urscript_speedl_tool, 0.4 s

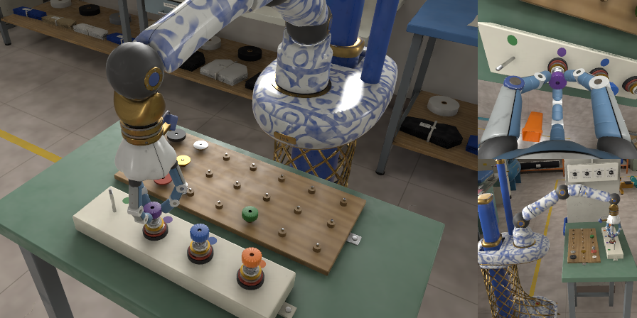R -133 523 534, -1 100 1, 67 1 -74, 24, tips 0 -20 146, 18 10 146, -17 10 146. Base. Camera 1498, 1 62 79, 100 -2 0

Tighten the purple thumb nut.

speedl(in_tool([0.001, 0.002, -0.002, -0.01, -0.01, 2.25]), a=5)
rq_move(239)
set_thumb([0.000, 0.000, 0.000])
set_index([0.000, 0.000, 0.000])
set_middle([0.000, 0.000, 0.000])
set_base([0.000, 0.000, 0.000])
